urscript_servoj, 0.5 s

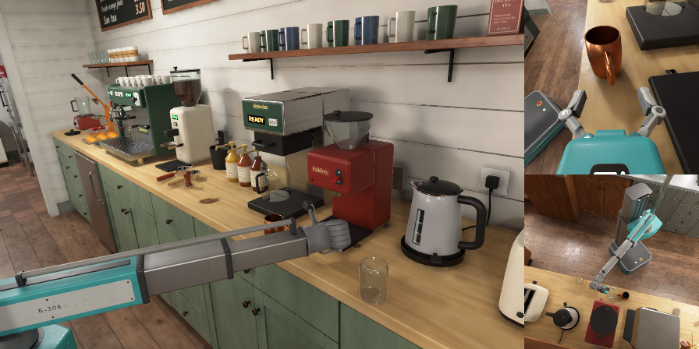R joints 70 188 188 68 -109 82, 486 -684 55, 71 60 -36, 65 -76 0, 70. Torso joints 526. Camera -547 -693 627, 94 9 -33, 7 -99 -7
servoj([1.2153, 0.188, 0.188, 1.1799, -1.8940, 1.4372])
rq_move(1)
set_torso([0.526])

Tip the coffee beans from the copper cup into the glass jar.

servoj([1.2154, 0.187, 0.187, 1.1991, -1.8961, 1.4440])
rq_move(74)
set_torso([0.507])
